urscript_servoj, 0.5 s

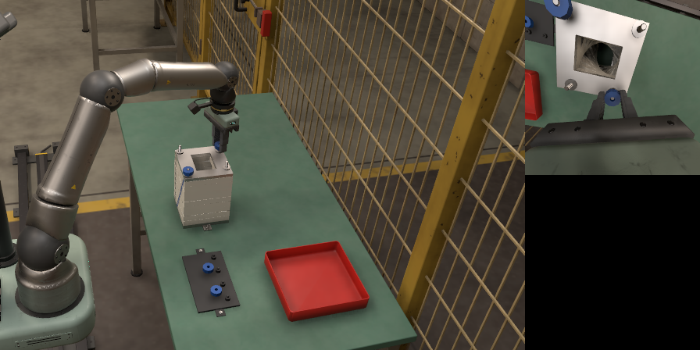R joints -46 31 -24 77 13 75 4, 536 292 207, 0 0 -100, -31 95 0, 27. Torso joints 484. Base. Camera 104 -1162 1281, 29 74 -61, 95 -30 10
servoj([-0.8055, 0.5453, -0.4206, 1.3435, 0.2195, 1.3010, 0.0635])
rq_move(193)
set_torso([0.484])
set_base([0.000, 0.000, 0.0000])

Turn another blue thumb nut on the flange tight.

servoj([-0.9409, 0.5942, -0.6523, 1.3421, 0.3594, 1.3252, 1.0646])
rq_move(255)
